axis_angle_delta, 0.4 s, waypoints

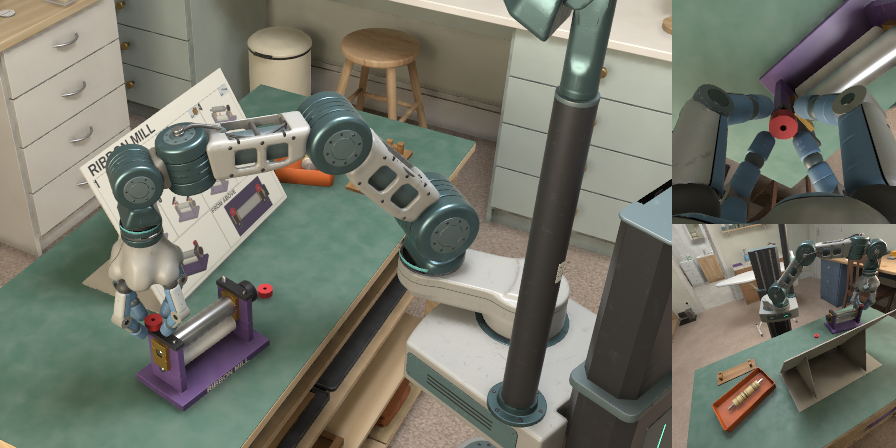R 379 515 135, 0 0 -100, -97 -22 0, 35, tips 0 -27 157, 26 0 158, 0 26 157, -27 0 157. Base. Camera -579 1028 1090, 59 -55 -59, -67 -74 2

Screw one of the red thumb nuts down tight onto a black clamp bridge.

rotation: 0.01 0.00 1.00 42.9; gripper: 3.4; thumb: 0.0 0.0 0.0; index: 0.0 0.0 0.0; middle: 0.0 0.0 0.0; ring: 0.0 0.0 0.0
base: 0.0 0.0 0.0
